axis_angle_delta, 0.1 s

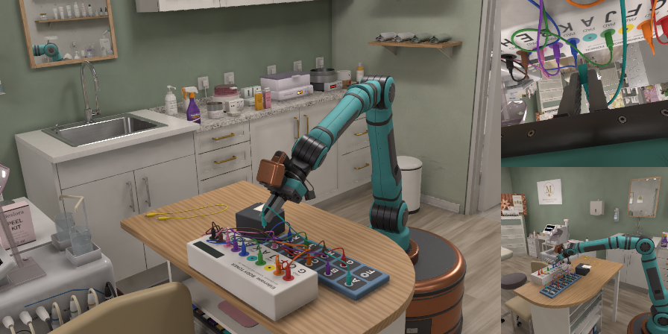R 955 149 169, 78 -5 -62, 7 100 0, 11. Base. Camera 1858 1048 740, -65 -69 -32, -71 70 -6

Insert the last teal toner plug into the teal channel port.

position: 0.7 0.4 0.1; rotation: -0.02 -0.85 -0.53 3.1; gripper: 0.0
base: 0.0 0.0 0.0
